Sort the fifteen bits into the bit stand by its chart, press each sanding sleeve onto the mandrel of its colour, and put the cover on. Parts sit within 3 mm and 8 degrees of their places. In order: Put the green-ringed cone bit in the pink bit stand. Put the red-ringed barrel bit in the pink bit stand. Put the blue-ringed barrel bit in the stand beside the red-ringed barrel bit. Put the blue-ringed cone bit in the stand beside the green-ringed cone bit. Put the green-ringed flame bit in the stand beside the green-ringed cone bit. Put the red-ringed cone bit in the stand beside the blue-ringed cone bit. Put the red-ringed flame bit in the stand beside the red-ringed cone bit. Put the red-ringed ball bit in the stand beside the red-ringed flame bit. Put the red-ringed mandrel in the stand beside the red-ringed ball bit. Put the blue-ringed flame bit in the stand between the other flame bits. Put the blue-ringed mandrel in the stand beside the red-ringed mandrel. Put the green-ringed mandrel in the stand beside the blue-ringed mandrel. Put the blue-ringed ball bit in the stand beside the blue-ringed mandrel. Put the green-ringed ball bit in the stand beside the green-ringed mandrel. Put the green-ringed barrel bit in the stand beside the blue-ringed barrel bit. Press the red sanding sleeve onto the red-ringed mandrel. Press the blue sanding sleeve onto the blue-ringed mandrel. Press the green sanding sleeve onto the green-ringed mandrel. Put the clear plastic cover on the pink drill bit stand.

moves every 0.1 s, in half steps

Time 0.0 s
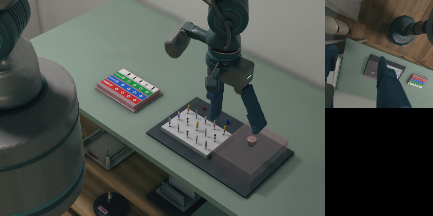C540 R530694468499600500422499562090e470556475

R496498500500500500460
R497502507500498500460
R496508520500492500460
R497520542501482498460
R497532562503470497464
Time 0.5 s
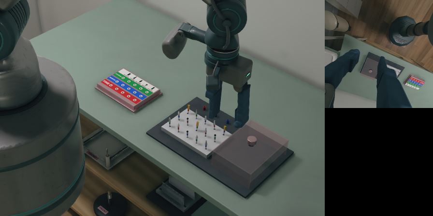C540 R530697474500600500416500555042e472557477

R495540575503462497500
R494542578503460499500
R494542578503460499500
R494542578503460499500
R494542578505460498500
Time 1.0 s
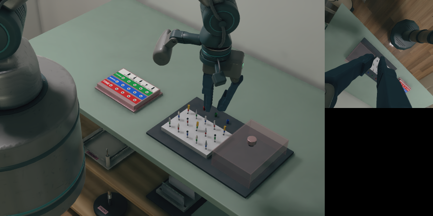C540 R530709494500600502402499522014e479562487

R495542581505460498500
R495542581504460500500
R495542581504460500500
R494542578504460500500
R494542578504460500500
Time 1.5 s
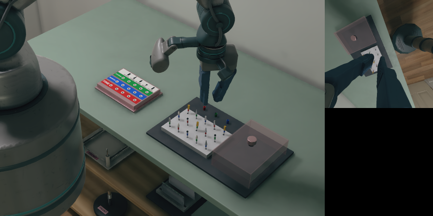C540 R529721515498600505401499486014e487570499

R493542580504460500500
R493542580504460500500
R494542578504460500500
R494540578504460500500
R494542578504460500500
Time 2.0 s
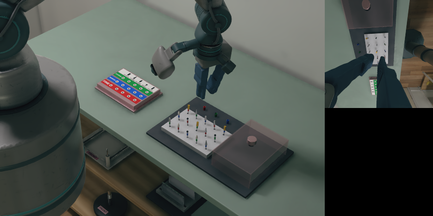C540 R528732535496600507413499451014e492581513

R494544578504460500500
R495550570504462502500
R495552561504466502500
R497548542502476501500
R497536523503486499500
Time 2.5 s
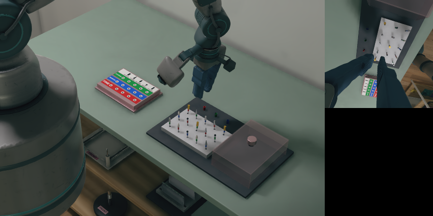C540 R528746551492599507430499428014e496595525

R497520507
hold
hold
hold
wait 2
R496494500
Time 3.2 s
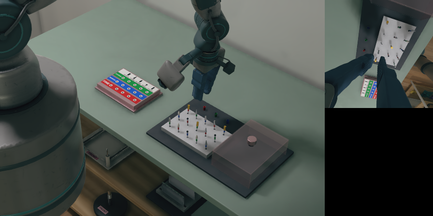C540 R528747551492599508431500427014e496597526

hold
hold
R496498498
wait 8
R497506501497500501497
R497514503494498504500
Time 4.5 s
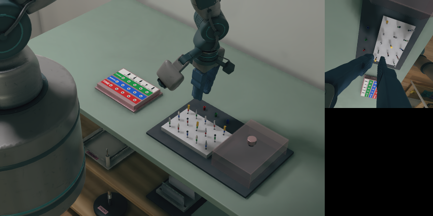C540 R527748551492599507431500428014e496597527

R495522507494498504500
R495526507494498504500
R494530504494500504500
R493532501496500505500
R494534504496500505500
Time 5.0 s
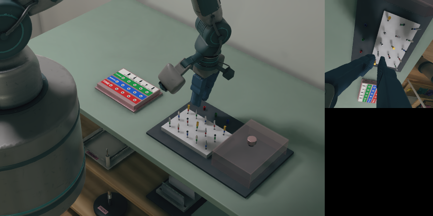C540 R526755552487599501432492427011e498605530

R492536503494498504500
R493536501
R493536501
R494530499
R494522499
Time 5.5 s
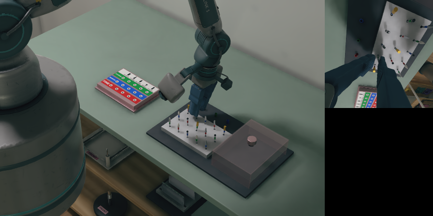C540 R525765553485599498433489427011e500614533

R496512500
R497506501
R497502501
hold
R496498500500500500488
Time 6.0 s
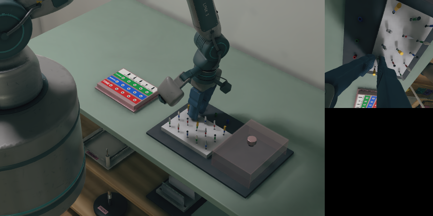C540 R525767553486599499433489427011e501616533

hold
hold
hold
hold
hold
R498486499
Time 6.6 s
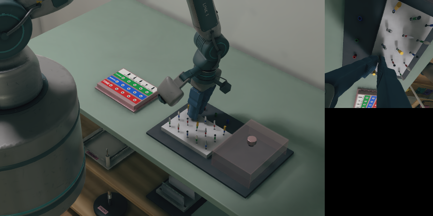C540 R525767553485599499433489427004e501616533

R498476499
R496462498
R496452498
R497446501
R494448504
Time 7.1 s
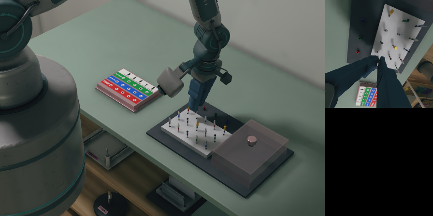C540 R525758553486599499433489427004e499608532

R477458516
R457470533502500501500
R437484553
R424494563501500503500
R420498567503500503500
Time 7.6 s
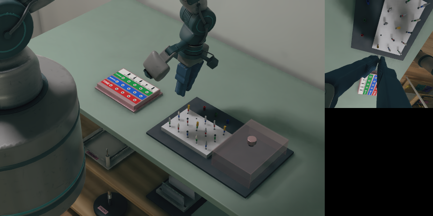C540 R514752563485599499433489427004e491601539

R419498569
R419498569
R417498568503500503500
R420498567
R420498567503500503500
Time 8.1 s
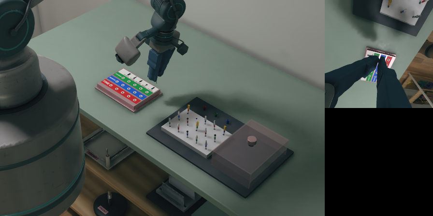C540 R493752581484599501433489427004e478601552

R420500567
R423500564503500503500
R434502556
R447506545504502502500
R465508530
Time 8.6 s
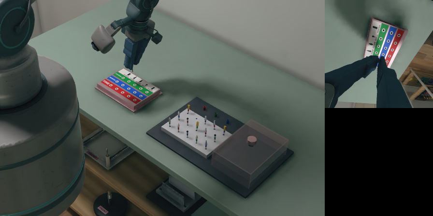C540 R475753596482598502433489427004e466603562

R479508517
R491506505
hold
hold
hold
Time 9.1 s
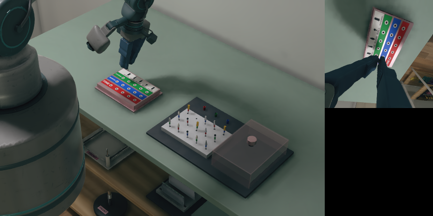C540 R473755599482598503432490427004e464604563

hold
hold
R502496496
hold
R502498496
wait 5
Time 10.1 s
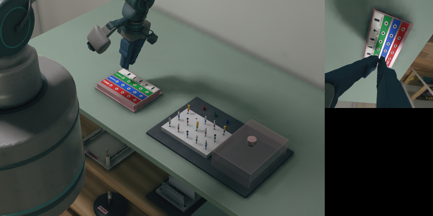C540 R473755599482598503432490427004e465604563

R500506496500498500500
R501518494
R501532494
R500536496502500501500
R499530497
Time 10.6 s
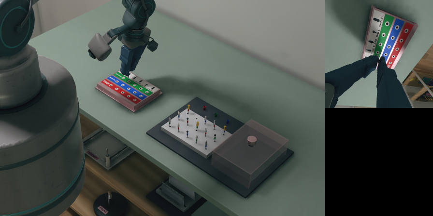C540 R473762598482598503433489426004e466609565

R501520498
R499514497
R499510497
R499506497
hold
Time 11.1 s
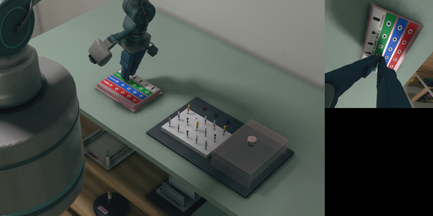C540 R473765598482598503433490426004e467613566

hold
hold
R501504498
R501510498500500500510
R499508497500500500506
R498502499
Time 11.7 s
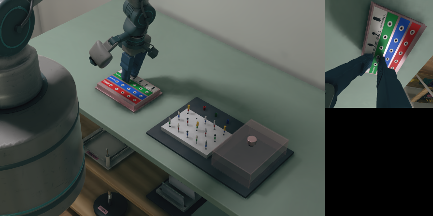C540 R473767598482598503433490426013e467615566

hold
hold
hold
R501484498
R501468498
R499454497
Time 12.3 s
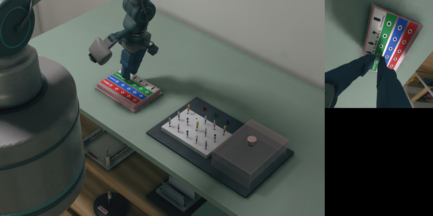C540 R473763598482598503433490426012e467612565

R503450493500500500503
R520456478499500497500
R544470460500500496500
R565484443500500496500
R578492432501502494500
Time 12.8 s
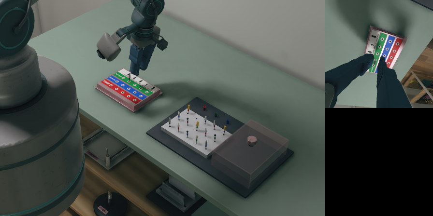C540 R483756590484599503433492426015e471604559

R583498425500502491500
R583498425500500491500
R581498426500500491500
R583498427500500491500
R582498429498500490500
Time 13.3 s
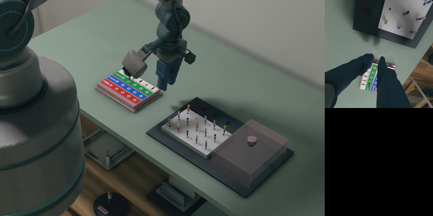C540 R505756571491600504432497427015e484602547

R579498430498500490500
R569502439
R558506449499502493500
R537508466
R520510480
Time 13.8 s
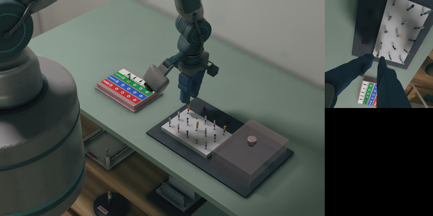C540 R520757558496600503431500427015e494603537

R506506492
hold
hold
hold
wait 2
R496498500
